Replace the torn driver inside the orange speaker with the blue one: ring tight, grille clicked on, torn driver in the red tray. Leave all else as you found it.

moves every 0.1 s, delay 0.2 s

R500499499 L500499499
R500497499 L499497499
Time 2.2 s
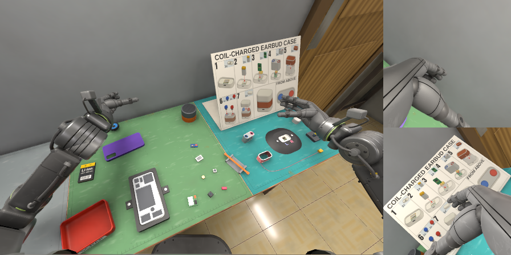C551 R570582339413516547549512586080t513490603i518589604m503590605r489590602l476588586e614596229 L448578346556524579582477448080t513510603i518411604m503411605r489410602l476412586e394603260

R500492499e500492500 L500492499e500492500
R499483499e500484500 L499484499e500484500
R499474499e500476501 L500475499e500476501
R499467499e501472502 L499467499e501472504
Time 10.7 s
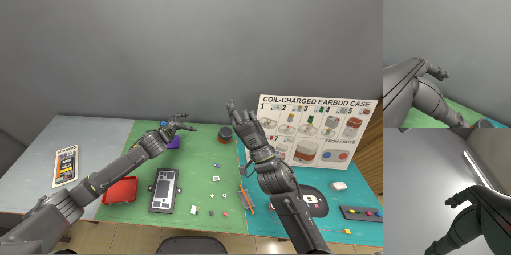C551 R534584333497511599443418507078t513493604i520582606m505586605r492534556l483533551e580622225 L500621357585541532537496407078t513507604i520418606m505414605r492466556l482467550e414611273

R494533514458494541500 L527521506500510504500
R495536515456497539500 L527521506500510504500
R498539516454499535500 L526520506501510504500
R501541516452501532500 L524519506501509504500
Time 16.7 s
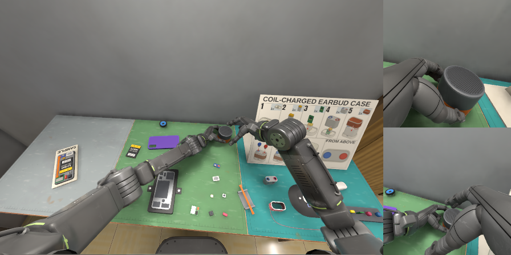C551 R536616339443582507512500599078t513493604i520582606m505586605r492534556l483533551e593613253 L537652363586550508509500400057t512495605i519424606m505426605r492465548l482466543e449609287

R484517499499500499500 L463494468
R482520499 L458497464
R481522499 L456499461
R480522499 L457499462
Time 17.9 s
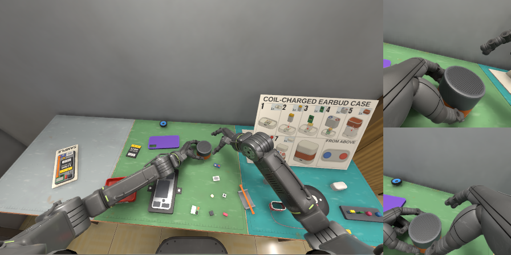C551 R523633340443582506512500599078t513493604i520582606m505586605r492534556l483533551e585619253 L510653341586550508509501400056t511494605i519425606m505427605r492465548l482466543e418616268

hold
hold
hold
hold
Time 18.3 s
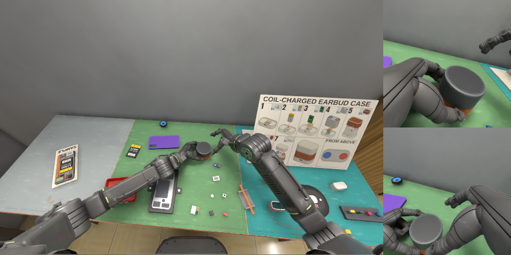C551 R523634340443582506512500599078t513493604i520582606m505586605r492534556l483533551e584619253 L510654341586550508509501400056t513494605i520424606m505427605r492464547l482465542e418616267

hold
L500500499
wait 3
R496506501
R491513502
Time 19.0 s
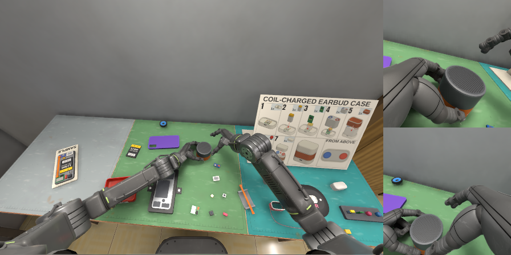C551 R523634340443582506512500599078t513493604i520582606m505586605r492534556l483533551e584619253 L510654341586550508509501400056t513494605i520424606m505427605r492464547l482465542e418616267

R487520503
R484524502
R485523502501500500500
R487519501
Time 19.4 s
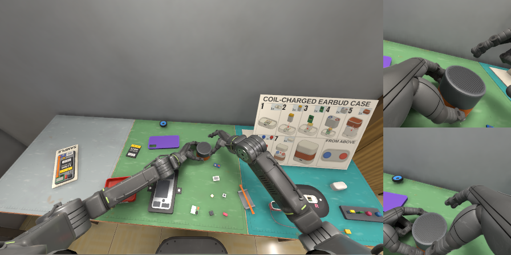C551 R519639341443582506512501599078t513493604i520582606m505586605r492534556l483533551e581620253 L510654341586550508509501400056t513494605i520424606m505427605r492464547l482465542e418616267

R489515501
R491512500t500504500i500503499m500497500
R494508500t500510500i500497499m500492500
Rt500513500i500493499m500488500
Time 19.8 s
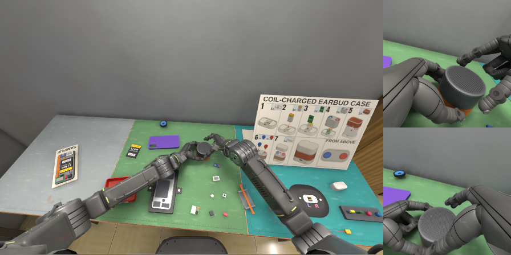C551 R515644342443582507511500599077t513494604i519582606m505586605r492534556l483533551e577622252 L510654341586550508509501400056t513494605i520424606m505427605r492464547l482465542e418616267

Rt500512500m500488500
R499500500t500499500i501492499m500488500
Rt500510501i500499500m500497500r500500499l500500499
R499500499t501529498i499491501m500490499r500500498l500500498
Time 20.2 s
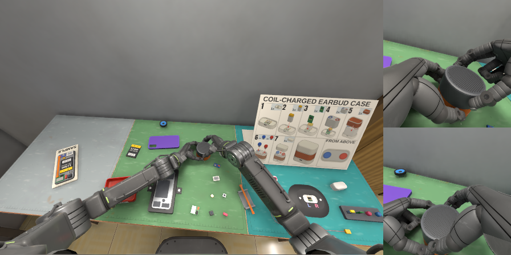C551 R515646342443582507512500599062t513501604i520576605m505575605r492534556l483533551e577622252 L510654341586550508509501400056t513494605i520424606m505427605r492464547l482465542e418616267

Rt503547490i499485500m500484496r500500497
Rt503549487i499480499m500479495l501500498
Ri499479498r500500498l501500498 Lt503457487i498525497m500522495r499499500
Rm499477495r500500498
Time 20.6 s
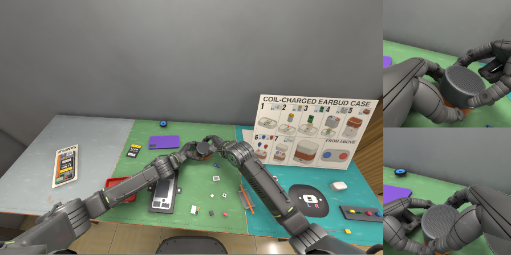C551 R515646342443582507511500599058t513504605i520575606m505575605r492534553l483533548e577622252 L510654341586550508509501400056t513494605i520424605m505427605r492464547l482465542e418616268

Rr500500498l500500498
Ri498479498r500500498l500500498
hold
Rr500500498l500500498
hold
R500499500 L500500499
R500497500r500501498l500501499 L500501499
R500495500 L500502499
R500493500 L500503499
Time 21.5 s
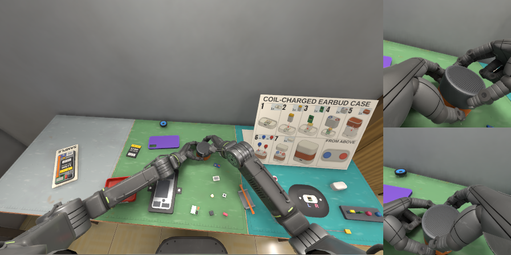C551 R515646342443582507511500599058t513504605i520575606m504575605r492533549l482533544e577622252 L510654341586550508509501400056t513494605i519424605m505427605r491464547l482465542e418616268

R501491500 L500503499
R501490499 L500504499
R501491499r499501499l500501499 Lt501457487
R500492499
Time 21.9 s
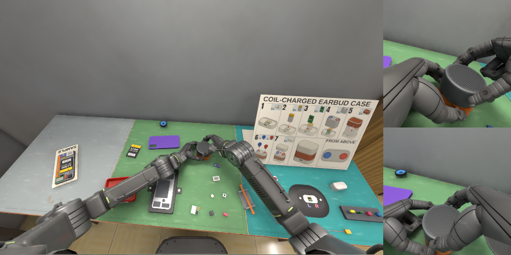C551 R515644342443582507511500599058t512505605i520575606m504575605r492534548l482534544e577622252 L510654341586550508509501400056t514494605i520424605m506427605r491464547l482465542e419616267

R500492500
R500491500 L499502499
R500490500 L499500499
R500489499
